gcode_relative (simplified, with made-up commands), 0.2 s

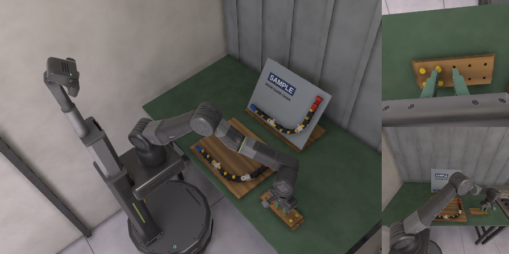R 318 -642 67, 0 1 -100, 1 100 1, 26. Base. Camera -204 -1047 1393, 29 59 -76, 80 -59 -15

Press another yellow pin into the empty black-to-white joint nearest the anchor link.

G91 G1 X2.3 Y-11.5 Z-13.4
